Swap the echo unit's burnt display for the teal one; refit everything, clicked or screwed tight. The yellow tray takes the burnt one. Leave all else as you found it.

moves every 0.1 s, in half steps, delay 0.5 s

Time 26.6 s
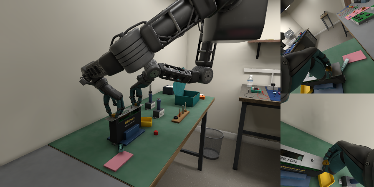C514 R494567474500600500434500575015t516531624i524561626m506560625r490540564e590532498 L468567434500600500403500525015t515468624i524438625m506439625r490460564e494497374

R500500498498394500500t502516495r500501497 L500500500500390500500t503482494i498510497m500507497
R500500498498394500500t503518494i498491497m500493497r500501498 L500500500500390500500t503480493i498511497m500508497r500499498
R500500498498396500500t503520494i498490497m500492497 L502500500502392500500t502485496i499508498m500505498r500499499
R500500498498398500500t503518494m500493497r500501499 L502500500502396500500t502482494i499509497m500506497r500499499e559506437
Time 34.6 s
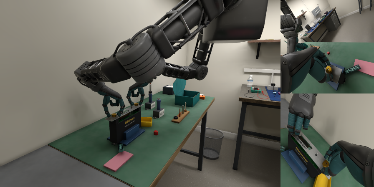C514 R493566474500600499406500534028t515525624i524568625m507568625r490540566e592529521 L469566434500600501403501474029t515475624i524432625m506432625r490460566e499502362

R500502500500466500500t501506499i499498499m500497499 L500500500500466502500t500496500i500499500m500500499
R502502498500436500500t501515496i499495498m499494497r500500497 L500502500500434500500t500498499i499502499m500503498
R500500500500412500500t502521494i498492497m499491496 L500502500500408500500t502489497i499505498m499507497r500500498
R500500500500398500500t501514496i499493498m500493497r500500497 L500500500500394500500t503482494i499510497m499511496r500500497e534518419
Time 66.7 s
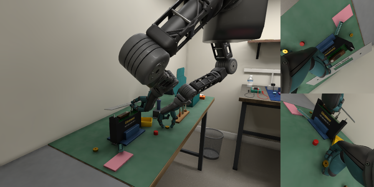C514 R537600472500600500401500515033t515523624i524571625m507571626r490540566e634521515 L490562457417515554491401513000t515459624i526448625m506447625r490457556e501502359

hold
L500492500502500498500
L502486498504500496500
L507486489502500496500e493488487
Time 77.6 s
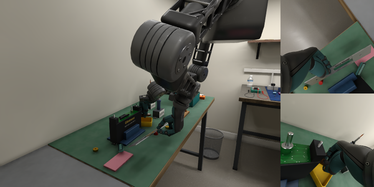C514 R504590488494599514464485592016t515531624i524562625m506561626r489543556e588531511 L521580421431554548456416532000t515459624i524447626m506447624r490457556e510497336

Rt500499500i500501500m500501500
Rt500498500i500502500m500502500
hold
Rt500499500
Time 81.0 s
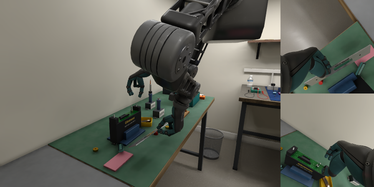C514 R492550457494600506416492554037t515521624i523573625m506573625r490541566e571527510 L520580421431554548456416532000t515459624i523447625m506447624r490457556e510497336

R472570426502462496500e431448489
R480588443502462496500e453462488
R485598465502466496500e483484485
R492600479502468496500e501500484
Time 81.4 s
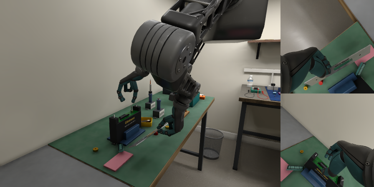C514 R484552435496600505406495534037t515521624i523573625m506573625r490541566e558522499 L521580421431554548456416532000t515459624i523447625m506447624r490457556e510497336

R499592490500474496500e509508489
R500576498500480498500e515514491
R500552502500486498500e515512493
R502530500e510506497 Lt501477489i498514494m499509495
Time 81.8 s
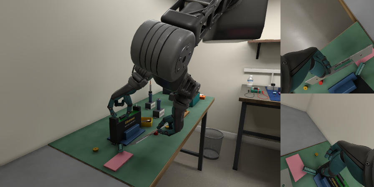C514 R477565419498600507400497508037t515521624i523573625m506573625r490541566e544512496 L520580421431554548456416532000t514459624i523447625m507446625r490457556e510497336

R500514500498498500500
hold
hold
R500500500
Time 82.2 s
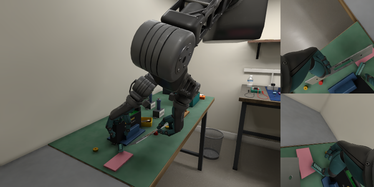C514 R476584416499600509401500488037t515521624i523573625m506573625r490541566e545513492 L521580421431554548456416532000t514459624i523447625m507446625r490457556e510497336

hold
hold
R500508500502498496500 Lt502476489m499510495
R498518502503498490500
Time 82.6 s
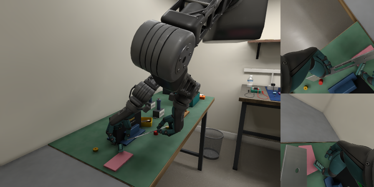C514 R476588416499600508401500485037t515521624i523573625m506573625r490541566e546513491 L521580421431554548456416532000t514460624i526449625m507446625r490457556e510497336

R496528502503500486500
R498536502503500486500
R500536502503500490500
R500530502502500494500e492488481 Lt503476489i494513494
R500516500e485484493
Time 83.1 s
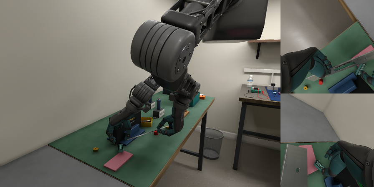C514 R476588416499600508401501485037t515521624i523573625m506573625r490541566e546513491 L521580421431554548456416532000t514460624i526449625m507446625r490457556e510497336

Re482484501
R500500500t500502500i500499500m500499500e484486503
R498504500t500506500i500495500m500495500e490492499
R498512500e501500492
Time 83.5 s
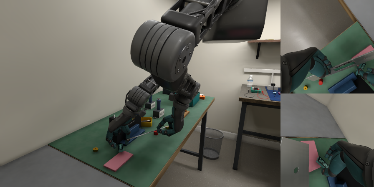C514 R476595417509599510402510485037t515521624i523573625m506573625r490541566e545512485 L520580421431554548456416532000t514460624i526449625m507446625r490457556e510497336

R500512500t500505500i500495500m500495500e507504491
Rt500504500i500495500m500495500
Rt500504500i500495500m500495500
Rt500504500i500495500m500495500 Lt504476489m499510495
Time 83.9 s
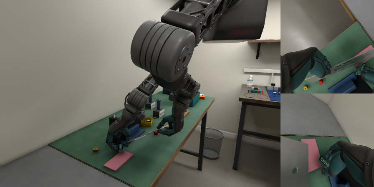C514 R476598417511599511402512485036t515521624i523573625m506573625r490541566e542509484 L521580421431554548456416532000t514459624i524448625m507446625r490457556e510497336

Rt500504500i500495500m500495500
Rt500501500i500499500m500499500
Rt501508498i500497499m500498499r500500499
Rt501514496i499495498m500495497r500500497
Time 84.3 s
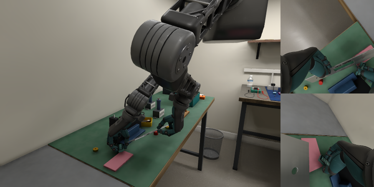C514 R476599417511599511402512485023t515528624i523566626m506566625r490541566e543509483 L521580421431554548456416532000t514459624i524448625m507446625r490457556e510497336

Rt502517494i499493497m500493496
R502496498t502523491i498489496m499489495r500500497
R502486496t502524491i498488496r500500497
R504470494i498487496m499488495e505508514
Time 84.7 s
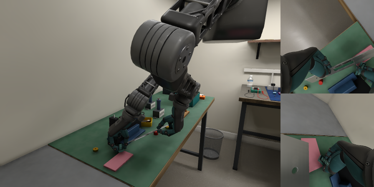C514 R476599417511599511402512485018t515529625i524562626m506562626r490541566e543509483 L520580421431554548456416532000t515459624i524448625m508446625r490457556e510497336

R504454494500504502500r500500497e505510518
R504434494502514502500t503524491 Lt505476489i497513494m498511495
R502414496504522504500r500501497
R500400498508528505500e478480506 L494498498502500502500
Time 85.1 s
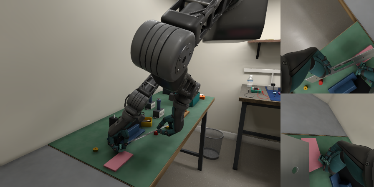C514 R476599417511599511402512485015t515532624i524562625m506563625r490541563e543509483 L521580421431554548456416532000t515459624i524448625m508446625r490457556e510497336

R500398504514532505500e473472494 L488496499502500504500
R499410512516530503500r500501498e477474486 L474490500505500510500
R498428520514528501500e483480487 L460484501509500513500
R498452524512522499500 L444478502511500517500
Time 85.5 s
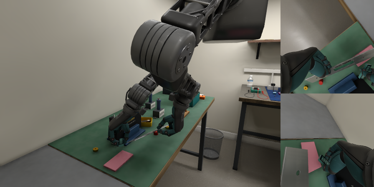C514 R477590416510599511401511489015t515532624i523562625m506562625r490541559e543510487 L521580421431554548456416532000t515459624i524448625m508446625r490457556e510497336

R498468520508516499500 L430474501514500521500
R496476526506516500500 L432474501516500523500
R497476538508522499500e487488511 L440476501514500519500
R499482560508528497500e478482530 L454482502509500513500
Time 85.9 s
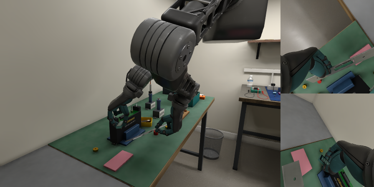C514 R477569417509598517401508511015t515532624i524562625m506562625r490542557e539506487 L518579421429551549459414530000t516460624i526449625m508446625r490457556e510496335

R499494584506534500500e482486550 L468488500507500510500
R501508592504532500500 L486494503504500506500
R504516580502528500500e504506548
R503516558502520500500e499500538
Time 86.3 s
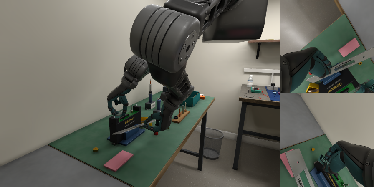C514 R476561422512597521404507526015t515532624i524562625m506562625r490542556e537504487 L504574421423535553472406521000t516460624i526449625m508446625r490457556e510491331

R501512536502512500500e494494525
R501506518e495494514 Lt505476489i494514494m498511494
R501502508500502500500 L500500498
hold
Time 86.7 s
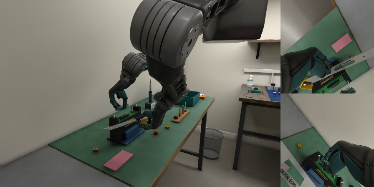C514 R477559438517596522412505547015t515532624i524562625m506562625r490542556e534502496 L497570422421526555479404516000t516460624i526449625m508446625r490457556e510489329

Li499515493m498508495
hold
hold
R500502500
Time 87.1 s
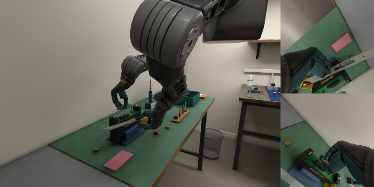C514 R477562447519596520417505556015t515532624i524562625m506562625r490542556e533501502 L497570422420526555479404516000t516460624i524448625m507446625r490457556e510489329

R500510498502498504500t503528488i498485494m500487494r500501500
R498520498505494508500t503529488
R498532498507494511500m499486494 Lt502476489m500508496
R498540500509494513500
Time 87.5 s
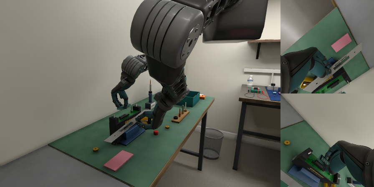C514 R477562448520596520417505556015t515532624i524562625m506562625r490542556e533501502 L497571422420526555479404516000t517460624i522446626m506449624r490457556e510489329

R500536498
R500526498502498504500
R498518500
R500514500 Lt501476489
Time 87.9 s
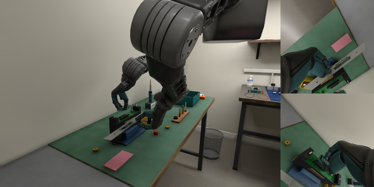C514 R477564447517596522416502554015t515532624i524561625m507562625r490543556e534502501 L497571422420526555479404516000t517460624i524447626m505448624r490457556e510489329

hold
R502510502
Rt506530487
hold
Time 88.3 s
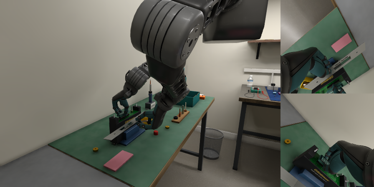C514 R477571447510596527415495552015t514532624i524561625m506562625r490543556e536504499 L497571422420526555479404516000t517460624i524447626m505448624r490457556e510489329

hold
R502506502 Lt500476489m500507496
R500500502
R500498502
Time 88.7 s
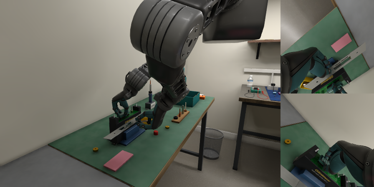C514 R476572447509596527415494552015t513531624i524561625m505562625r490543556e536504498 L497571422420526555479404516000t517460624i524447626m505448624r490457556e510489329

hold
R498500502
hold
R496500502
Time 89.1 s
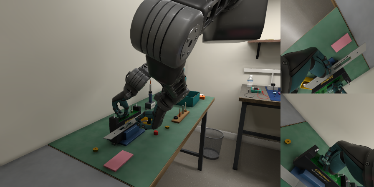C514 R476572447510596527415494552015t514532624i524561625m506562625r490543556e536504499 L497571422420526555479404516000t516460624i524447626m505448624r490457556e510489329

hold
hold
R498502500 Lt499477489i496515493
hold
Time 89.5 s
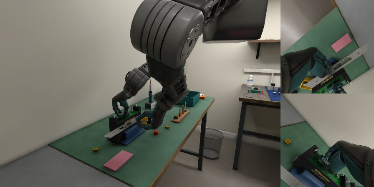C514 R476572448510596527415494552015t515532624i524561625m506562625r490543556e536504499 L497570422420526555479404516000t516459624i524447626m505447624r490457556e510489329

R498504500
R498506500
R500508500m500488495
hold
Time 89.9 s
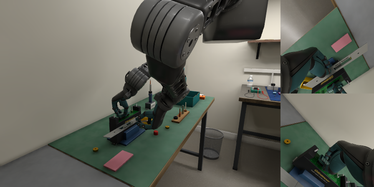C514 R476572448510596527415494552015t515531624i524561625m506561625r490543556e536504499 L497571422420526555479404516000t516459624i524447626m505447624r490457556e510489329

R500508500
hold
hold
hold
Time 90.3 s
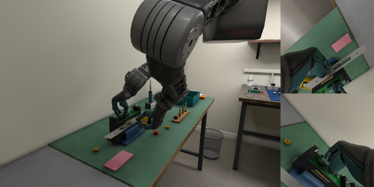C514 R476572448510596527415494552015t515531624i524561625m506561625r490543556e536504499 L497571422420526555479404516000t515459624i521447626m505447624r490457556e510489329

R500506500
R500502500
R500500502502500498500 Lt499477490m500507497
R500500502504500496500
R500502502
R502502502504498498500
R502504502
R500506502
R500506502
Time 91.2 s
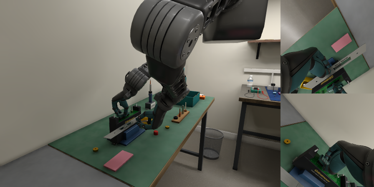C514 R476572448510596527415494552015t515531624i524561625m506561625r490543556e536504499 L497571422420526555479404516000t515459624i521447626m505447624r490457556e510489329

R500508502
hold
R500510502
hold
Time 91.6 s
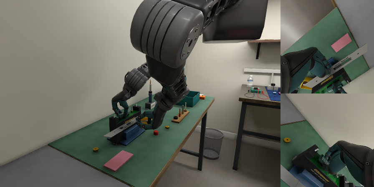C514 R476572448512595529414495551015t516531624i524561625m506562625r490543556e536504498 L497570422420526555479404516000t514459624i521447626m506447625r490457556e510489329

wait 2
R502504502 Lt498477489m500508496
R502498502
R502496502
R502496502t502530488m499487494
R500496502
Re494492500
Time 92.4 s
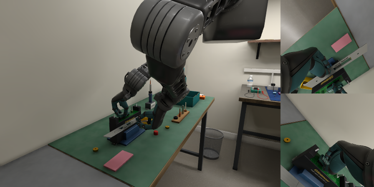C514 R476572448512595529414494552015t515531624i524561625m506561625r490543556e536504497 L497571422420526555479404516000t514459624i521447626m506447625r490457556e510489329

hold
hold
hold
hold
